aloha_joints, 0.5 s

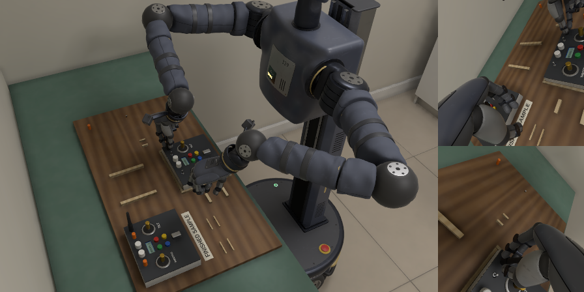R joints 98 15 -109 102 87 -99 165, 466 -70 68, -2 16 -99, 17 -97 -16, 6, tips 14 36 124, 24 57 125, 5 56 125, -10 43 56, -22 42 51. L joints 104 72 -105 128 77 -51 25, 456 214 139, 1 0 -100, -81 59 0, 23, tips 15 -28 125, 23 -66 126, 7 -66 125, -10 -40 66, -22 -39 60. Torso joints 631. Base. Camera 765 894 1018, -32 -64 -69, -90 44 1
[1.810, 1.252, -1.834, 2.238, 1.341, -0.896, 0.441, 0.24, 0.015, -0.028, 0.125, 0.023, -0.066, 0.126, 0.007, -0.066, 0.125, -0.010, -0.040, 0.066, -0.022, -0.039, 0.060, 1.716, 0.268, -1.905, 1.782, 1.521, -1.722, 2.884, 0.06, 0.014, 0.036, 0.124, 0.024, 0.057, 0.125, 0.005, 0.056, 0.125, -0.010, 0.043, 0.056, -0.022, 0.042, 0.051, 0.631, 0.000, 0.000, 0.000]

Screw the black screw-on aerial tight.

[1.810, 1.251, -1.833, 2.238, 1.341, -0.896, 0.441, 0.23, 0.015, -0.028, 0.125, 0.023, -0.066, 0.126, 0.007, -0.067, 0.125, -0.010, -0.040, 0.066, -0.021, -0.039, 0.060, 1.715, 0.269, -1.904, 1.780, 1.521, -1.722, 2.882, 0.16, 0.014, 0.031, 0.124, 0.024, 0.062, 0.125, 0.005, 0.061, 0.125, -0.010, 0.042, 0.058, -0.021, 0.041, 0.051, 0.631, 0.000, 0.000, 0.000]
